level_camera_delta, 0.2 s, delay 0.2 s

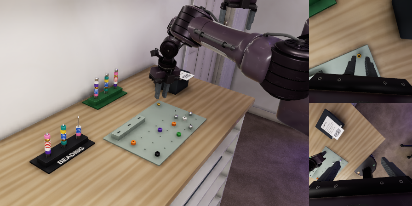R 349 301 1260, 0 100 0, 97 0 24, 110. L 87 577 1149, -5 100 8, 87 0 49, 23. Base. Camera 1509, 5 47 88, 99 -11 0

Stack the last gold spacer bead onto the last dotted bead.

R500500500 L499502500500500500500 B500500500
